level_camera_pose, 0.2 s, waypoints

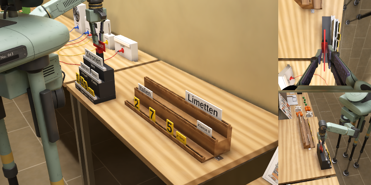R -211 456 1571, -1 100 0, -85 -1 -52, 16. Base. Camera 1523, -2 43 90, 100 4 0
R447614643499600500415499448016 B500500500

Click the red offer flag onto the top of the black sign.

R447608642499600500415499448040
